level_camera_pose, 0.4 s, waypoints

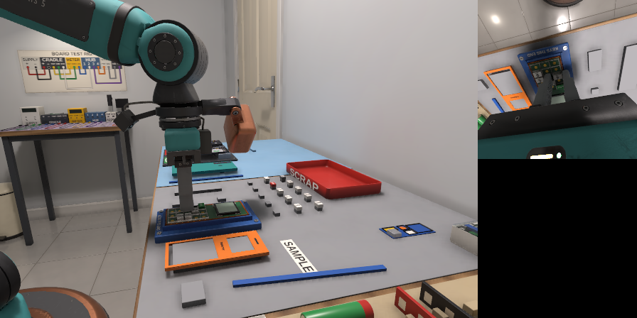R -91 172 430, 0 100 0, -23 0 97, 20. Camera 211, -1 24 97, 100 2 0
R477543358500600500477500597020

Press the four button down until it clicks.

R477542357
